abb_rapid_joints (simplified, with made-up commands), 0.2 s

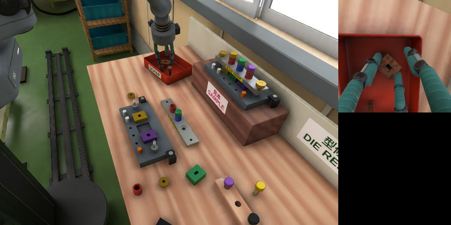R joints -36 22 73 68 21 32 12, 690 283 38, 19 28 -94, 50 80 34, 54. Torso joints 865. Base. Camera 336 -571 580, 28 65 -70, 92 -39 1
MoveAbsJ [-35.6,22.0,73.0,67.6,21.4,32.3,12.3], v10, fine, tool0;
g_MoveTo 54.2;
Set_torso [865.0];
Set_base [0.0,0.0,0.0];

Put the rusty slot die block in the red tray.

MoveAbsJ [-35.1,21.6,73.1,67.0,21.1,33.5,11.7], v20, fine, tool0;
g_MoveTo 64.3;
Set_base [0.0,0.1,0.0];
